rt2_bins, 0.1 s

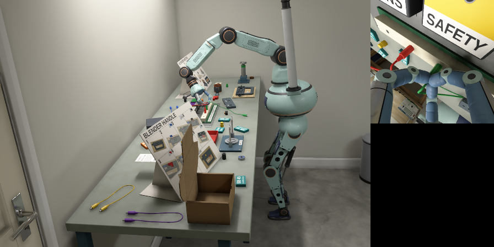R 442 281 916, -53 39 -75, -27 -92 -29, 1, tips 0 -11 133, 4 1 130, -9 5 134. Base. Camera 45 2482 1629, 22 -91 -34, -97 -21 -9

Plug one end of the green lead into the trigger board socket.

0 128 128 130 128 128 128 255 128 128 128 128 128 128 128 128 128 128 128 128
